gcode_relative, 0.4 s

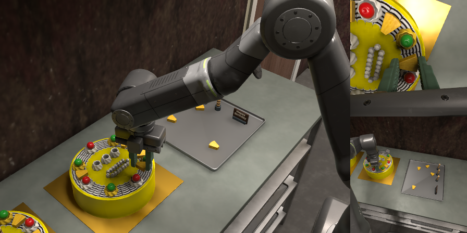R 596 94 115, 0 0 -100, -97 -24 0, 28. Base. Camera 206 617 813, 38 -67 -64, -85 -52 3

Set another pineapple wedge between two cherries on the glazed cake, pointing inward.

G91 G1 X0.6 Y0.6 Z-17.8 A0.0 B0.0 C0.0 S27.5
